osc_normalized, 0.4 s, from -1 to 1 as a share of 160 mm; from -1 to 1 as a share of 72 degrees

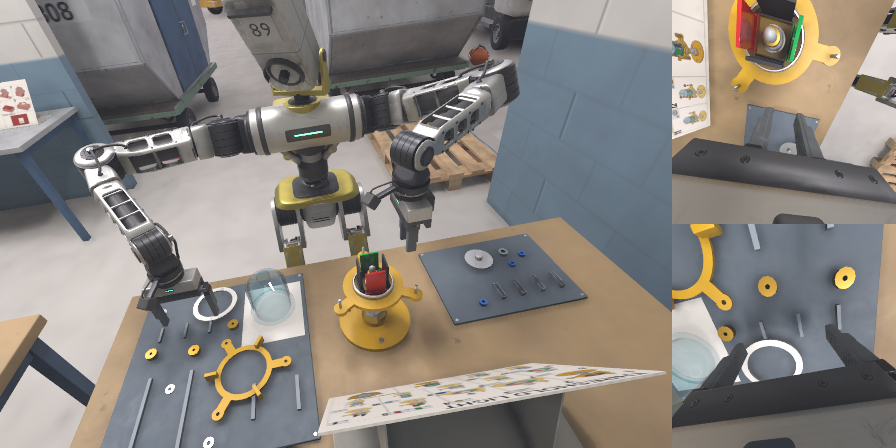R 395 -358 51, 9 1 -100, 1 -100 -1, 110. L 430 164 197, 0 0 -100, -100 0 0, 30. Base. Camera 928 -24 676, -78 6 -63, 16 98 -10

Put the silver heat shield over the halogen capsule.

[0.000, 0.000, 0.000, 0.000, 0.000, 0.000, -1.00, -0.153, 0.475, -0.283, 0.000, 0.000, 0.000, 0.46, 0.000, 0.000, 0.000]
